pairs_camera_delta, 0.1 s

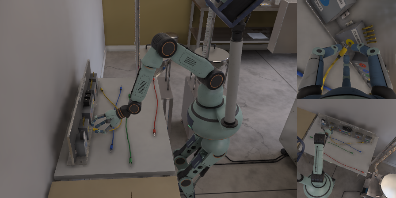R -287 154 1435, -85 47 22, -34 -83 44, 29, tips 0 -23 147, 20 11 147, -20 11 147. Base. Camera 1856, 2 -82 -57

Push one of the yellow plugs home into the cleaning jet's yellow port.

position x=+1 y=+5 z=+8 rotation rx=-0.2 ry=-3.6 rz=+0.2 grip=+1 thumb thumb_x=+0 thumb_y=+0 thumb_z=+0 index index_x=+0 index_y=+0 index_z=+0 middle middle_x=-1 middle_y=+0 middle_z=+0 | base forward=+0 left=+0 turn_left=+0.0
